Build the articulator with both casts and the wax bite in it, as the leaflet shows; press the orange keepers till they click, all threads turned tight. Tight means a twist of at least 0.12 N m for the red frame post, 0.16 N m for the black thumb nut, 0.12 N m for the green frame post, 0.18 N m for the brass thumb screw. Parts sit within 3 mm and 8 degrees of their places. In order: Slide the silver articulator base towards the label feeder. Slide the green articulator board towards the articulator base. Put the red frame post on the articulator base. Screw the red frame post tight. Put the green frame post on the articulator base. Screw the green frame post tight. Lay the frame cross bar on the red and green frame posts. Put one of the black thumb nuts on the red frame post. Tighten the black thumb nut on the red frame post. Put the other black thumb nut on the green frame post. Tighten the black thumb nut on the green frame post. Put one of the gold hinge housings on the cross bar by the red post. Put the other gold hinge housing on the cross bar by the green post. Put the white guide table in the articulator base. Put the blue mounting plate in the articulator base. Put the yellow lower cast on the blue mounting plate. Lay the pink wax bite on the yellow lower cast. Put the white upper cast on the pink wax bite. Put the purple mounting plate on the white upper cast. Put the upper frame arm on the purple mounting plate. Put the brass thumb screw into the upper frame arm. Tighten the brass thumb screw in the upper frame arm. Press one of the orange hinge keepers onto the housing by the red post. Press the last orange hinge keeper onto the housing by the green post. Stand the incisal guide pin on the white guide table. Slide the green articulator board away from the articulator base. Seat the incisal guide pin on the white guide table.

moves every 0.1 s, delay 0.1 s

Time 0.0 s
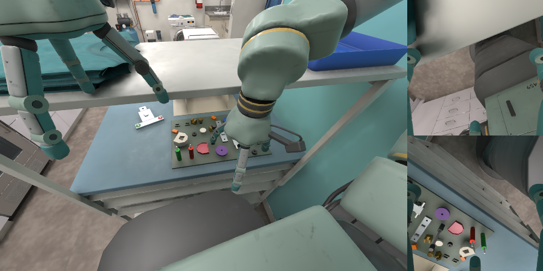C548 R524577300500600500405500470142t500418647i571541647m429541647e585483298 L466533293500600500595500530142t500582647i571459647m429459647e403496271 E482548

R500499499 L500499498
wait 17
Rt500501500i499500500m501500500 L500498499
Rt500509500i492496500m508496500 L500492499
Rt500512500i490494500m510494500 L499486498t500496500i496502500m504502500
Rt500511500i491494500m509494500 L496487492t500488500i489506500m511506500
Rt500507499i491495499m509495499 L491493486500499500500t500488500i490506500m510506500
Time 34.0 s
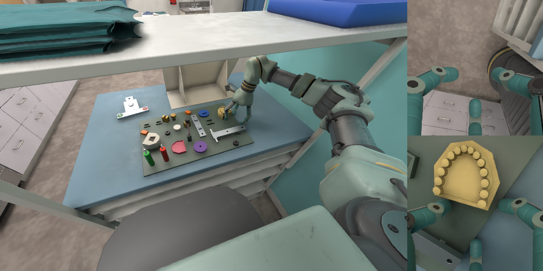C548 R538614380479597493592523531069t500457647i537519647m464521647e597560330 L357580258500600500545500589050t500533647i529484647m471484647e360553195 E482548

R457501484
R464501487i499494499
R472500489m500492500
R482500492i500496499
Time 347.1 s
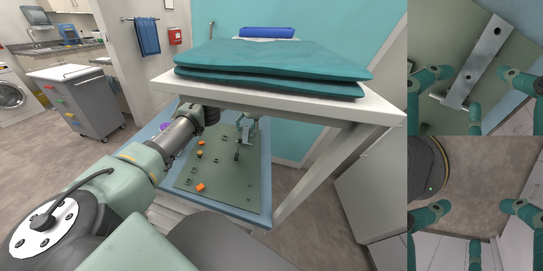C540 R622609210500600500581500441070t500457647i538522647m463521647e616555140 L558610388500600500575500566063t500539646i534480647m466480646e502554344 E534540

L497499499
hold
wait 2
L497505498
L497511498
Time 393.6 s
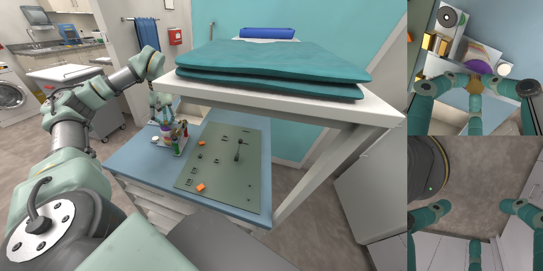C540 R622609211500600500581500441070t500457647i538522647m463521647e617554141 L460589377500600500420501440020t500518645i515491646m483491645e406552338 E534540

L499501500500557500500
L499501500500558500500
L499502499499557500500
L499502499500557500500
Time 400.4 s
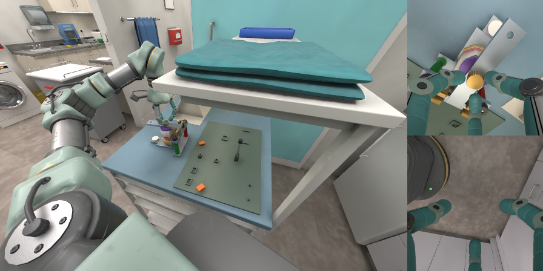C540 R622609211500600500581500441070t500457647i538522647m463521647e617554141 L460586377500600500416500554030t500523647i520489647m480489646e407551338 E534540

L500499499500430500500
L500499499500430500500e502498501
L499499499500429500500
L499501499500438500500
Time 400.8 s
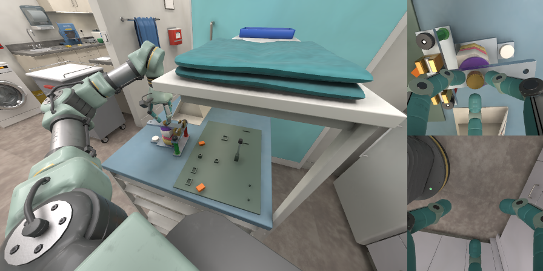C540 R622609210500600500581500441070t500457647i538522647m463521647e617554141 L460586377500600500403500476030t500523647i520489647m480489646e407551338 E534540

L499506499500455500500
L499508499500473500500
hold
hold
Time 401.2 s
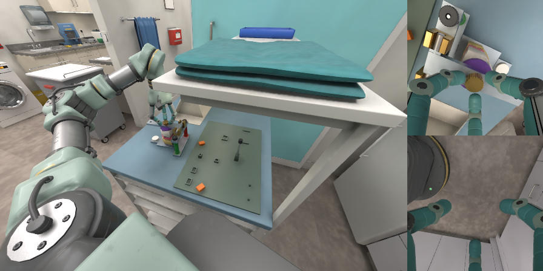C540 R622609211500600500581500441070t500457647i538522647m463521647e617554141 L460588377500600500427500432030t500523647i520489647m480489646e407553338 E534540

L500499499
L500499499t500495500i495503500m504502500
hold
Lt500494500i495503500m504502500
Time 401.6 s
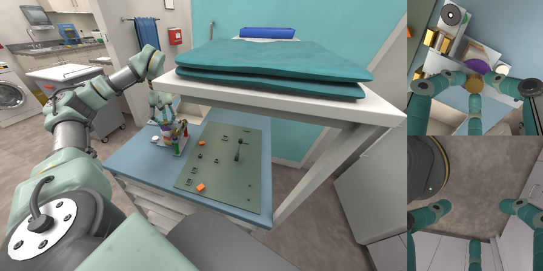C540 R622609211500600500581500441070t500457647i538522647m463521647e617554141 L460588377500600500428500430026t500521647i518490647m482489647e407553338 E534540

Lt500497500i499501500m500501500
Lt500492496i488507494m510506495
Lt500484491i478512486m521512487
Lt500479488i473516481m527515482
Lt500485492i480512487m519511488
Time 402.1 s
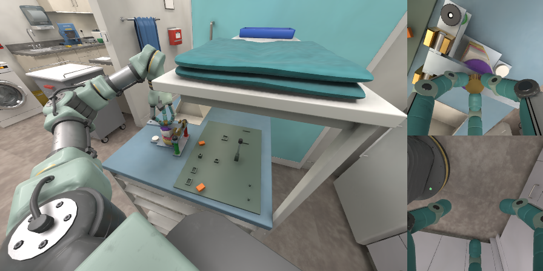C540 R622609210500600500581500441070t500457647i538522647m463521647e617554141 L460588377500600500428500430019t500517646i515491646m484491646e407553338 E534540

Lt500486493i481511488m519510489
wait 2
L499499499
L499501499
L499502499500510500500
L500503499500527500500
L500502499500543500500t500484491i478513486m521512487
L499502499500553500500t500482490i476514484m524513485
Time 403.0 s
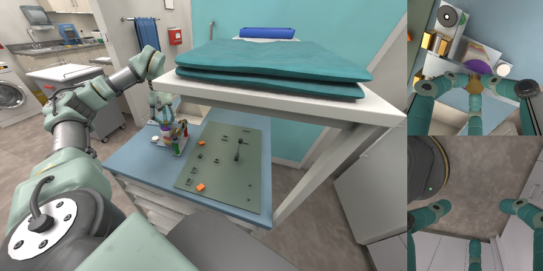C540 R622609211500600500581500441070t500457647i538522647m463521647e617554141 L460588377500600500422500438019t500517646i515491646m484491646e406553338 E534540

L499501499500556500500t500480489i474516482m527513483
L499501499500557500500i475516482
L499502499500557500500m527513482
L499502499500558500500
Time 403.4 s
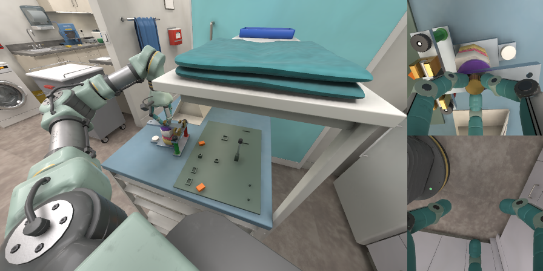C540 R623609211500600500581500441070t500457647i538522647m463521647e617554141 L460589377500600500400500495019t500517646i514491646m484492646e406552338 E534540

L499501499500558500500
L500501499500558501500
L499501499500557501500
L500501499500557500500
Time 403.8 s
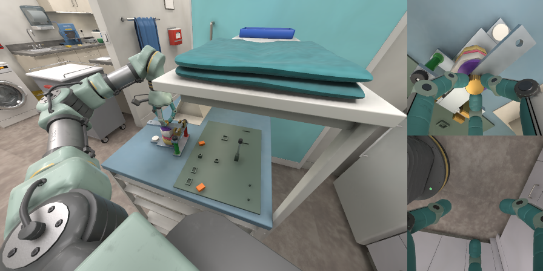C540 R623609211500600500581500441070t500457647i538522647m463521647e617554141 L460589377500600500418500557019t500517646i515491646m484492645e406550337 E534540

L499501499499557500500
L499502499499557500500
L499502499500557500500m527512483
L500501499500557500500
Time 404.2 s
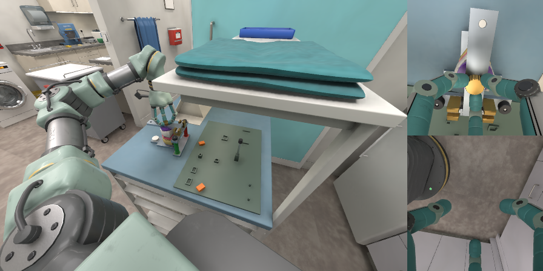C540 R623609211500600500581500441070t500457647i538522647m463521647e617554141 L460589377500600500469500595019t500517646i515491646m484492645e406549337 E534540

L499501498500558500500
L499501498500558501500
L499502498500558500500
L499501499500557500500
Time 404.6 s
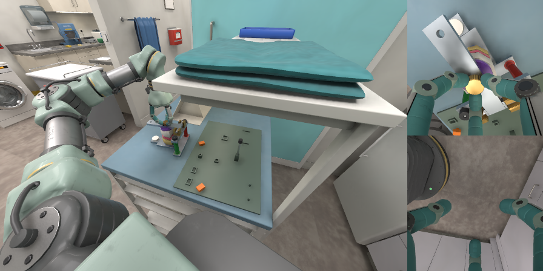C540 R623609211500600500581500441070t500457647i538522647m463521647e617554141 L460589377500600500534500594019t500517646i515491646m484491645e405548337 E534540

L499501498500557500500
L499501499500557500500
L499502498500557500500
L499502499500557500500i476517483m528511483
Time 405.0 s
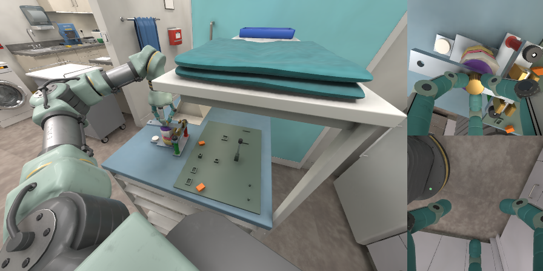C540 R622609211500600500581500441070t500457647i538522647m463521647e617554141 L460589377500600500584500554019t500517646i515491646m484492645e405547336 E534540

L499502498500558501500
L499501498500558501500
L499499499500483500500
Li478520483m530508483
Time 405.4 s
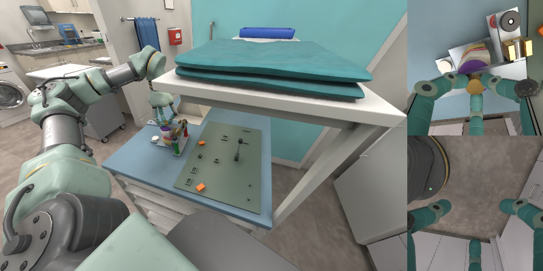C540 R622609211500600500581500441070t500457647i538522647m463521647e617554141 L460589377500600501600500492019t500516646i513489646m483493645e405546336 E534540

hold
hold
Li473515482m525512483
hold
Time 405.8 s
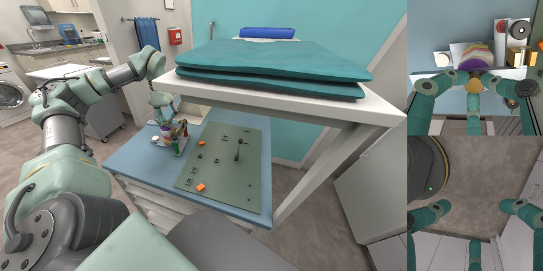C540 R622609211500600500581500441070t500457647i538522647m463521647e617554141 L460589377500600500597500523019t500517646i518493646m487489645e405546336 E534540

L499500500500503500500m524514484
L499501500500509500500
L499501500500514500500i472513482m523514484
L499501500500516500500
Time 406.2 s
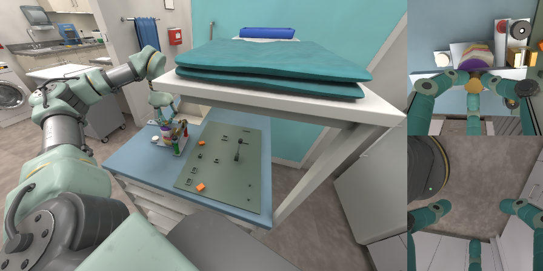C540 R622609211500600500581500441070t500457647i538522647m463521647e617554141 L460589377500600500598500520019t500517646i517493646m487490645e405546336 E534540

L499501500500517500500
L499501500500517500500i473515481m525513483
L499502499500518500500
L499501499500518500500
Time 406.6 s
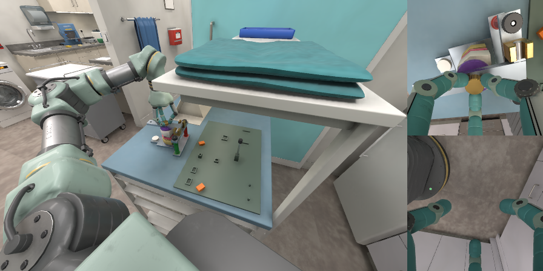C540 R622609211500600500581500441070t500457647i538522647m463521647e617554141 L460589377500600501600500502019t500517646i515490646m484492645e405546336 E534540

L499501499500515500500i476518483m528510483
L499501499499510500500
hold
Li479520483m530507482
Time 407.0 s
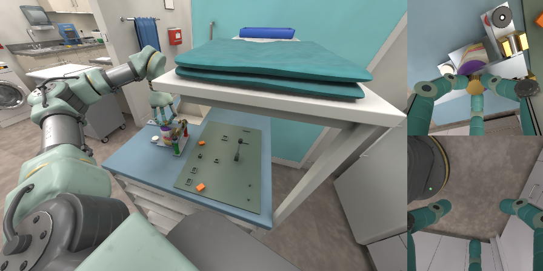C540 R622609211500600500581500441070t500457647i538522647m463521647e617554141 L460589378500600501599500485019t500517646i513489645m482494645e405546336 E534540

hold
hold
L499501498500498500500i480521483m531506482
L499501498500496500500t500485492i484517488m523508487
L499501498500496500500t500495498i494506497m509502497
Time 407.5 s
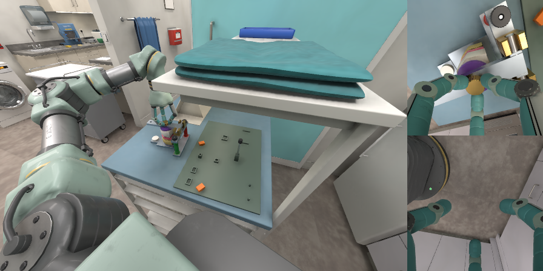C540 R622609211500600500581500441070t500457647i538522647m463521647e617554141 L460589378500600500599500485019t500517646i513489645m482493645e405546336 E534540

Lt500501500i500499500m499500500
Lt500502500i501499500m498499500
Lt500503500i502498500m498498500
hold
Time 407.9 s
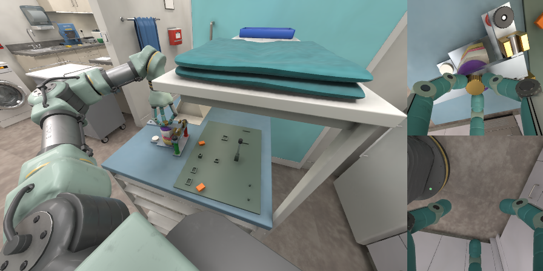C540 R622609211500600500581500441070t500457647i538522647m463521647e617554141 L460589377500600500599500489023t500519646i514488646m480493646e405546336 E534540

L499500499m499499500
Li501499500m500501500
L499499499
L499491499i502499500
L501483499t500505500i505498500m498498500
L511479500497504501500t500505500i505499500m498497500
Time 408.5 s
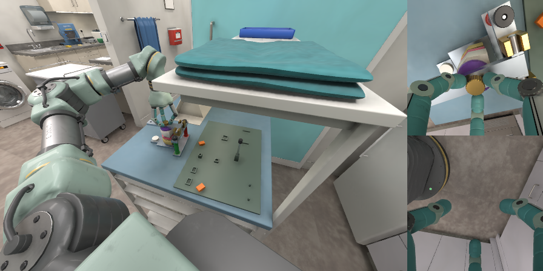C540 R622609211500600500581500441070t500457647i538522647m463521647e617554141 L460589377500600500599500488026t500521646i516487646m479492646e405546336 E534540

L523481500494509501500i505500501m498496501
L543489500491515497500t500502501i503501501m499497501
L559498497490519491500m500498501
L569507493493522483500
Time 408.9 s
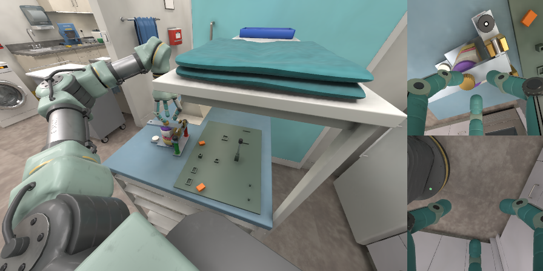C540 R623609211500600500581500441070t500457647i538522647m463521647e617554141 L467583378500600495598499480035t500526646i521486646m478489646e412541340 E534540

L570514488497523479500i501500500m500499500
L560529487502522481500
L547544487507522488500
L530555490511521501500
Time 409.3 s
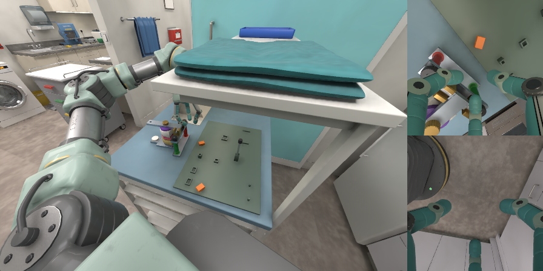C540 R622609210500600500581500441070t500457647i538522647m463521647e616554140 L490587374516598487588480457036t500526647i522487646m478487647e421545346 E534540

L518557494513519512500
L508548497512514516500
L504535498508509513500
L500519498505504507500
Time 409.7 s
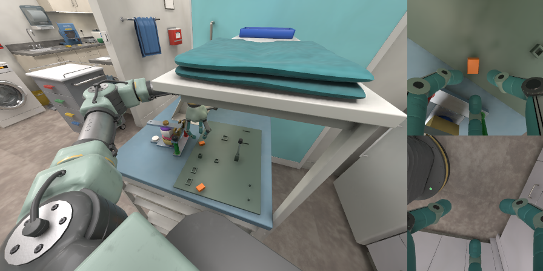C540 R622609210500600500581500441070t500457647i538522647m463521647e617554140 L498606372507600496577492436036t500526647i523487646m478487647e428551349 E534540

L499508499
L498502499501500501500
hold
hold
